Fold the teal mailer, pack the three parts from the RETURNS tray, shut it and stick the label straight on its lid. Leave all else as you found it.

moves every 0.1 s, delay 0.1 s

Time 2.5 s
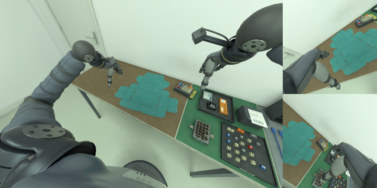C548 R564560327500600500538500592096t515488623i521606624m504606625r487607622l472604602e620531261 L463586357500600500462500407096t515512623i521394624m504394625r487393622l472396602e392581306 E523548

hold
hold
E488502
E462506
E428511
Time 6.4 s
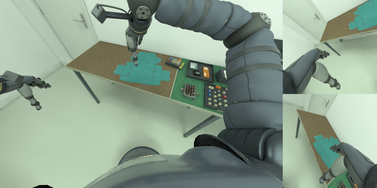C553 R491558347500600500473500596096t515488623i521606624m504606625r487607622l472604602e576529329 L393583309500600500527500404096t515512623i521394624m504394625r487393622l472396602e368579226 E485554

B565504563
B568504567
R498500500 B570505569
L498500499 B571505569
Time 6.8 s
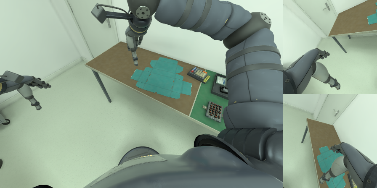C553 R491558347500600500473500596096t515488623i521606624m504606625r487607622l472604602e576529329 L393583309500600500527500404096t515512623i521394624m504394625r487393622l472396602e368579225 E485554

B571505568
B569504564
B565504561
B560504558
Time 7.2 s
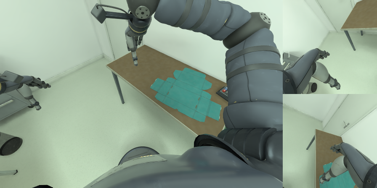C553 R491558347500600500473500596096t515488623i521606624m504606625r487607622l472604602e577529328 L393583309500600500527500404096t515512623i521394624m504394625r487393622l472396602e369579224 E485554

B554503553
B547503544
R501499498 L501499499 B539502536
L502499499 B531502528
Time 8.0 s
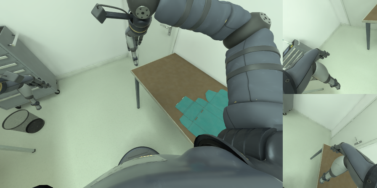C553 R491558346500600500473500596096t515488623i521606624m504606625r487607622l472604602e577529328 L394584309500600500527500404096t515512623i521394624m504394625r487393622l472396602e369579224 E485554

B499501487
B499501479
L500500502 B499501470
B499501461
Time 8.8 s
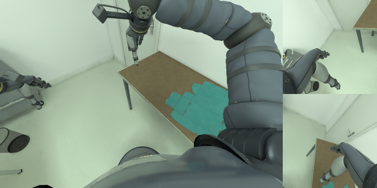C553 R492558347500600500474500596096t515488623i521606624m504606625r487607622l472604602e577529329 L394583309500600500527500404096t515512623i521394624m504394625r487393622l472396602e369579226 E485554

R501500500 B499501430
L501500500 B499501426
B498501421
B498501419
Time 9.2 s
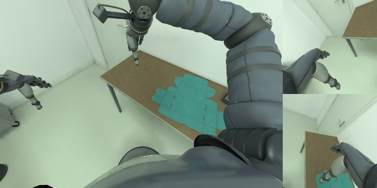C553 R492558347500600500473500596096t515488623i521606624m504606625r487607622l472604602e578529328 L394584309500600500527500404096t515512623i521394624m504394625r487393622l472396602e369579226 E485554

B499501417
B499501416
B499501415
B499501416
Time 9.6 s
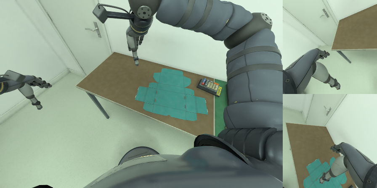C553 R492558347500600500473500596096t515488623i521606624m504606625r487607622l472604602e581529326 L394583309500600500527500404096t515512623i521394624m504394625r487393622l472396602e369579230 E485554

B499501417
B499501418
B499501421
B499501425
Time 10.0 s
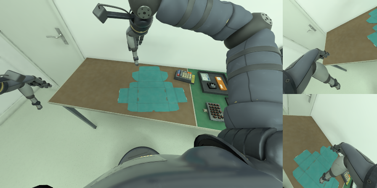C553 R492558347500600500473500596096t515488623i521606624m504606625r487607622l472604602e577529328 L394583309500600500527500404096t515512623i521394624m504394625r487393622l472396602e369579226 E485554

B499501430
B499502435
B500502441
B500502447
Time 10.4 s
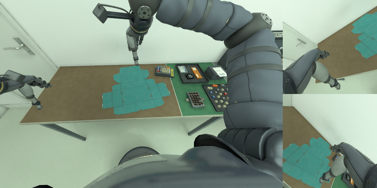C553 R492558347500600500473500596096t515488623i521606624m504606625r487607622l472604602e577529328 L394583309500600500527500404096t515512623i521394624m504394625r487393622l472396602e369579226 E485554

R499500500 B500502453
B500502460
L499500499 B500502469
R499500499 B500502476
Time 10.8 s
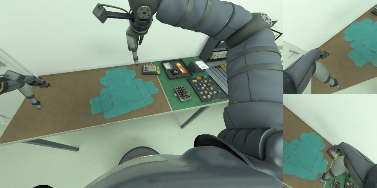C553 R492558347500600500473500596096t515488623i521606624m504606625r487607622l472604602e577529328 L394583309500600500527500404096t515512623i521394624m504394625r487393622l472396602e369579226 E485554

L499500499 B500502484
L499500499
R499500500 L499500499
hold
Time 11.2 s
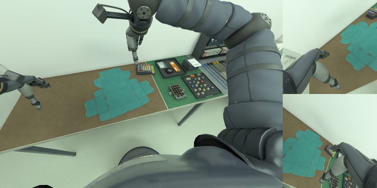C553 R492558347500600500473500596096t515488623i521606624m504606625r487607622l472604602e577529329 L394583309500600500527500404096t515512623i521394624m504394625r487393622l472396602e369579226 E485554

hold
hold
hold
R502517514504498502500 L501512513503500501500 B500500500
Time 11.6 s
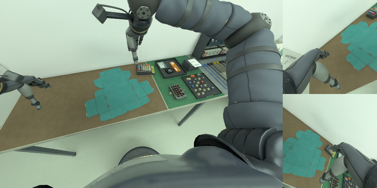C553 R492558347500600500473500596096t515488623i521606624m504606625r487607622l472604602e577529329 L394583309500600500527500404096t515512623i521394624m504394625r487393622l472396602e369579225 E485554

R503534529509496504500 L502524527506499502500
R505543537510494505500 L503531534506499502500
R506542538510494505500 L504530535507499502500
R506541536511495505500e519529495 L503529533507499502500
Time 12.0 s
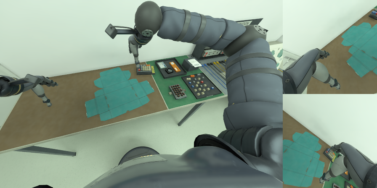C553 R492569357495599509469490594096t515488623i521606624m504606625r487607622l472604602e583538329 L394592318498600506527506404096t515512623i521394624m504394625r487393622l472396602e372585229 E485554

R504541534512495505500e517527494 L503529531507499502500e507512507
R504541534511495505500 L502529531508499502500e515522510
R505542536511495505500 L502530533508499502500
R505542537511495506500 L503531534507499502500
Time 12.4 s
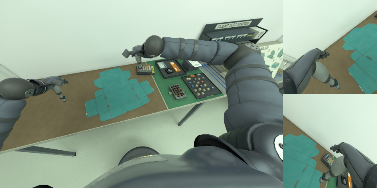C553 R494587372488596524463473589096t515488623i521606624m504606625r487607622l472604602e590550327 L395604333495599516528517406096t515512623i521394624m504394625r487393622l472396602e377593233 E485554

R505542537511494506500 L503530533507499503500
R505542536511494505500 L503529532507499502500
R505542536511495505500e499529495 L502529532508499502500
R504542536511495505500 L501530532508499502500
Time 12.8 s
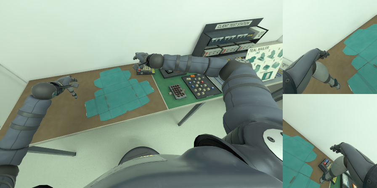C553 R495604388478590537458457580096t515488623i521606624m504606625r487607622l472604602e592563324 L396617347492596525529526408096t515512623i521394624m504394625r487393622l472396602e385602239 E485554

R504542536511495505500 L502533531507500502500
R504543534510495505500 L501535527505500501500
R503545531509496505500 L499537521504499501500
R500548523506498503500 L497536513
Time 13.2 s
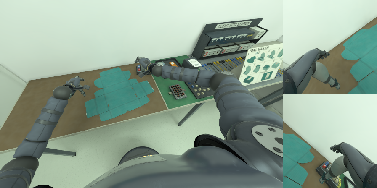C553 R496621403469582548456443569096t515488623i521606624m504606625r487607622l472604602e589578321 L396630360489594534528535411096t515512623i521394624m504394625r487393622l472396602e393609244 E485554

R498548514 L497533507
R498537507 L498525503
R500525502 L499518501
R501512500 L500509500
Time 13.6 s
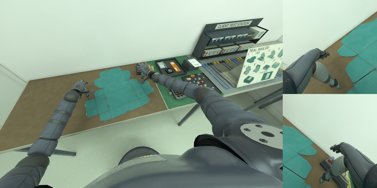C553 R496640410466579551456439566096t515488623i521606624m504606625r487607622l472604602e578596316 L395644364489593535529537412096t515512623i521394624m504394625r487393622l472396602e399613245 E485554

hold
hold
L500501500
Rt500498499
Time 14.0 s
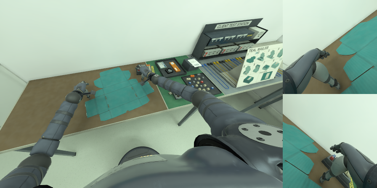C553 R496643411466579551456439566096t515489624i521606624m504606625r487607622l472604602e576598315 L395646365488593536529537412096t515512623i521394624m504394625r487393622l472396602e399613246 E485554

R500502499
R501502496t500497499 L500501500
R502502493 L500501499
R504501489 Lt501501500
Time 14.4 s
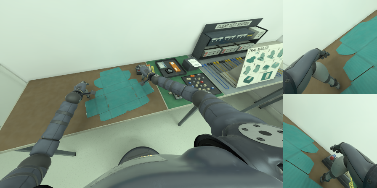C553 R496643410466579551456439566096t514491624i521606624m504606625r487607622l472604602e577598315 L395646364489593535529537412096t515512623i521394624m504394625r487393622l472396602e399613246 E485554

R506501485t501494498e515499494
R508502482499501500500t501494498e518498493 L500501499t500502499
R508502480499502500500t502493498e518499492 L501501498t500503499
R508502478499503499500t501493498 L501501498
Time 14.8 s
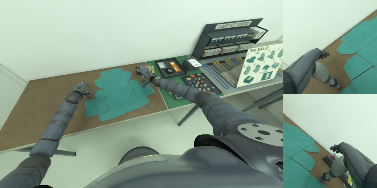C553 R499643404466579551456439566096t515490624i521606624m504606625r487607622l472604602e583598312 L395646364489593535529537412096t515511623i521394624m504394625r487393622l472396602e399613245 E485554

R509502475497503498500t501492497 L502501494t500504499
R511504471495503498500 L504501490
R513504468494503497500 L507501485500502500500
R513505466494504497500 L508500480500503500500t500503499
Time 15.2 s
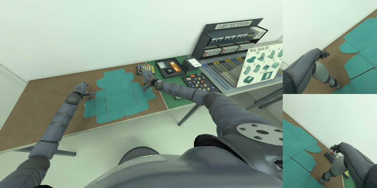C553 R503643394470582550458442570096t515487623i521606624m504606625r487607622l472604602e591596309 L396646361489593535529537412096t515511623i521394624m504394625r487393622l472396602e399614243 E485554

R513504466493504496500 L510500475500504500500e490499475
R512505466493503496500t501497499 L511500471501505500500t500503499e488497471
R512504467493503496500 L513500468501506500500
R512504467493504497500t500498500 L514501467500506500500t501502499
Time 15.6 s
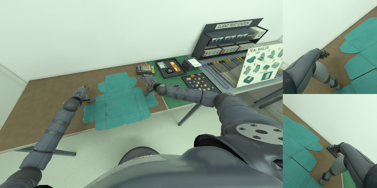C553 R508644380477587544459451577096t515485622i521606624m504606625r487607622l472604602e599592306 L401646351491593536524537410096t515513623i521394624m504394625r487393622l472396602e395614233 E485554

R512504470494504497500t500498500e513492494 L514501467500505500500
R510504475495503497500t500499500 L514501468500505500500t501501499
R508503478496502498500 L512501473500505500500t502502500
R507503481496502499500 L509501479500504500500
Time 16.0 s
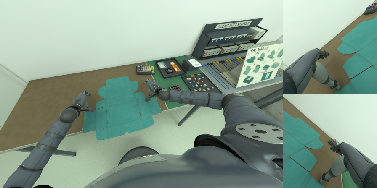C553 R513646368483591537461459583096t515487623i521606624m504606625r487607622l472604602e605590304 L407646338493593537517538409096t516513622i521394624m504394625r487393622l472396602e392612220 E485554

R505502488 L505501488
L502501496t500502499
Lt499502499
hold
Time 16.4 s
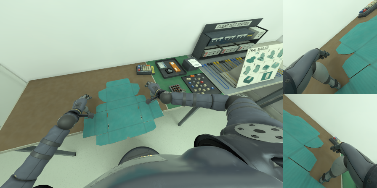C553 R515646363485593534462463585096t516488623i521606624m504606625r487607622l472604602e607589302 L409646332495593537513538408096t517512623i521394624m504394625r487393622l472396602e391610215 E485554

hold
Lt499500499
Lt499499500
Lt500499500
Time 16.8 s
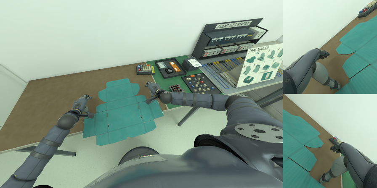C553 R515646363485593534462463585096t516487623i521606624m504606625r487607622l472604602e607589302 L409646332495593537513537408096t516513622i521394624m504394625r487393622l472396602e391610215 E485554

Rt500498499 Lt501497501
Lt501496501
Lt500494501
R499499499t500499500 L499498502
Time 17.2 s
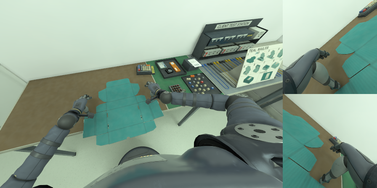C553 R515646363485593534462463585096t515487623i521606624m504606625r487607622l472604602e607589302 L409646332495593537513537408096t516511623i521394624m504394625r487393622l472396602e391610215 E485554

R495488493499499503500 L497486508500501496500
R489477484498498506500t500501500 L495474514501502492500t499501501
R483482470496497510500 L493479516501503488500t499504500
R479495459494496513500t500501500 L493492516501504484500
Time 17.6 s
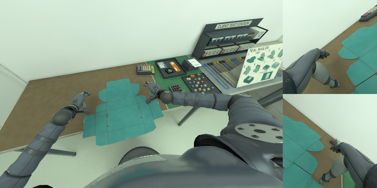C553 R512640358479592531463462585096t515487623i521606624m504606625r487607622l472604602e608588301 L408640336503593538514537408096t516509624i521394624m504394625r487393622l472396602e387607217 E485554

R478503453493495515500e504510487 L492500516501505482500t500503499
R477505453494495515500e503512486 L492503515501505482500
R477506453494495515500 L493504515501505482500
R477506454493495514500 L493503515501504482500
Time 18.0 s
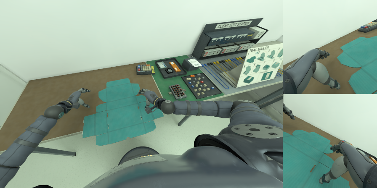C553 R502641337458588521465463586096t515487623i521606624m504606625r487607622l472604602e610592296 L406640342529588537517534407096t515512623i521394624m504394625r487393622l472396602e380600223 E485554

R481505460494496512500 L493503513501503484500
R484503466495497511500 L493503511501502487500
R485503468496497510500 L493503510500502488500
R482505464495496511500e496516483 L495503513500503486500
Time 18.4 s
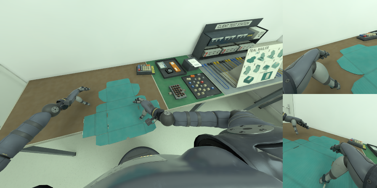C553 R494643321442581511467464587096t515487623i521606624m504606625r487607622l472604602e609599288 L404641348548580537520531407096t515512623i521394624m504394625r487393622l472396602e375591230 E485554

R479506458494495513500e494519478 L495504514501504483500
R479508458496496514500e493522470 L494505515502504482500
R482511464500496513500 L494505516502504482500
R489514478507497511500 L495505518502505482500
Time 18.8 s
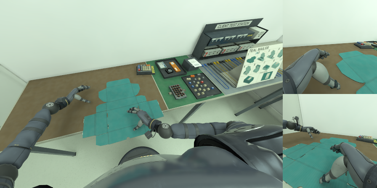C553 R485645303427569502468463587096t515487623i521606624m504606625r487607622l472604602e607607279 L402642354568565535522528406096t515512623i521394624m504394625r487393622l472396602e384602237 E485554

R497517491512499508500 L496506521501504483500
R500513498509500504500 L502509525500503488500
R500506500504500501500 L508512529500502493500
L515512529500501496500
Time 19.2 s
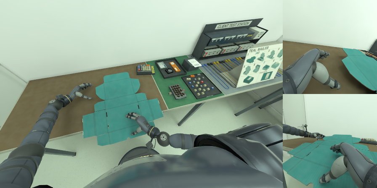C553 R483650299421561508470451582096t516487623i521606624m504606625r487607622l472604602e604614264 L402644362581549532522525406096t515512623i521394624m504394625r487393622l472396602e394605254 E485554

Rt499501500 L525507522
L533503513
L535501508
R500499500498500499500t498501500 L531500508e506508495
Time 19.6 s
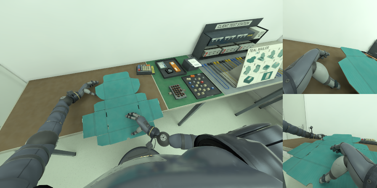C553 R483650300421561509470450582096t516488622i521606624m504606625r487607622l472604602e604614264 L414647372584546531521524405096t515512623i521394624m504394625r487393622l472396602e403605266 E485554

R500498502492499499500t499502500 L518500505
R500496503486499498500 L506500502
R500495502483499497500
R500496501482499497500t500499501
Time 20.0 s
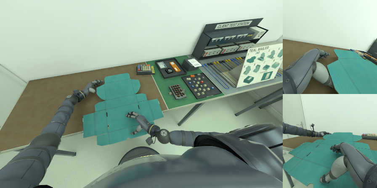C553 R483649300423564499469463587096t515490623i521606624m504606625r487607622l472604602e605613268 L420647373583546531522524405096t515512623i521394624m504394625r487393622l472396602e404607264 E485554

R501497502482499497500t500498501
R501499502483499497500 L500497500
R501506502484499497500 L500488500
R500512502487499497500 L501477497500501500500
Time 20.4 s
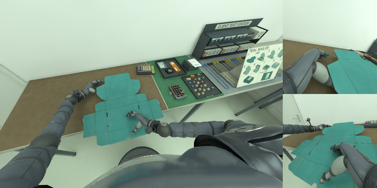C553 R483648300426564482466487593096t515488623i521606624m504606625r489608621l472604602e606607280 L420646373583546531522524405096t515512623i521394624m504394625r487393622l472396602e404607264 E485554

R500512501 L504467491499504499500
R500510499496500498500r497496502 L508462484498507499500
R499510499r494495502l496498501 L511461479498509500500e470487479
R499510500495500499500r492494502 L513464475498510500500t502499500
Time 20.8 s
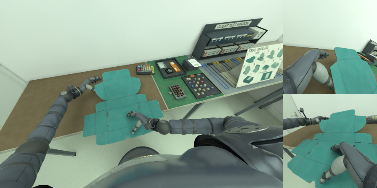C553 R483649301427565479466492594096t515488623i521606624m505607625r493610620l475606601e605606284 L423632369585546525515523404096t514512623i521394624m504394625r487393622l472396602e396605258 E485554

Rr491494503l495498502 L516469472497510501500
Rr491494503l494498502 L519474468497511502500t504499500
Rr491493503l494496503 L521480465497511502500t506498501
R500510499r491493503l494497502 L522488462498511503500t507498501
